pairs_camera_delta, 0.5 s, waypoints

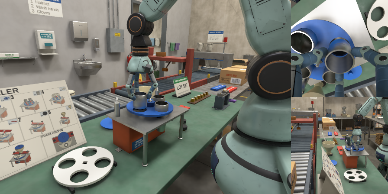R -21 -8 654, -2 95 30, -98 -8 19, 50, tips 0 -33 146, 29 17 146, -28 16 146. Base. Camera 426, 2 -95 -30

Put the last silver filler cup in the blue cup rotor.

position x=+0 y=+9 z=+4 grip=-14 thumb thumb_x=+0 thumb_y=+10 thumb_z=-4 index index_x=-13 index_y=-9 index_z=-5 middle middle_x=+12 middle_y=-8 middle_z=-4 | base forward=+1 left=+0 turn_left=+0.0
